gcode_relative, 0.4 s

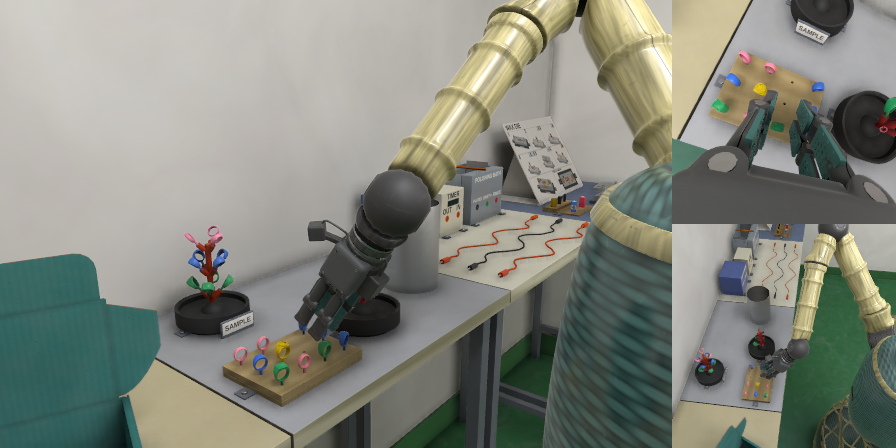R 576 -65 909, 56 5 -82, 8 -100 0, 28. Camera 41 515 1261, 63 -73 -26, -76 -65 -2

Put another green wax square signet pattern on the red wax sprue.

G91 G1 X-1.4 Y0.7 Z-2.1
